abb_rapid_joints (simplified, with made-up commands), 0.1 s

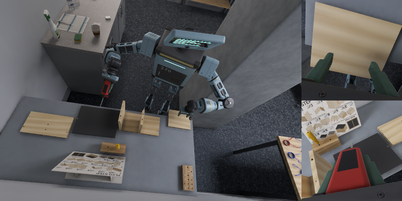R joints 37 66 -7 126 51 -77 37, 493 -397 1123, 76 0 -65, 0 -100 0, 42. L joints 49 59 -61 132 57 -91 81, 303 257 871, 1 0 -100, 27 -96 0, 70. Torso joints 493. Base. Camera 967 -12 2058, -50 -5 -87, -35 92 15
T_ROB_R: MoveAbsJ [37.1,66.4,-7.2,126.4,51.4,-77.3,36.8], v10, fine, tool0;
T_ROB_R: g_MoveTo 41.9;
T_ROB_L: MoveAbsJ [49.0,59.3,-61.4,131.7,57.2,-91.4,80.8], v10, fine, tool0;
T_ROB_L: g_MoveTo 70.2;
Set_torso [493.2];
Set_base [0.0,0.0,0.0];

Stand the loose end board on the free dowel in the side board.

T_ROB_R: MoveAbsJ [36.5,66.6,-6.8,126.1,51.6,-76.8,36.5], v30, fine, tool0;
T_ROB_R: g_MoveTo 31.9;
T_ROB_L: MoveAbsJ [49.0,58.8,-61.5,131.5,57.1,-91.7,81.0], v20, fine, tool0;
Set_base [1.1,-3.8,0.1];
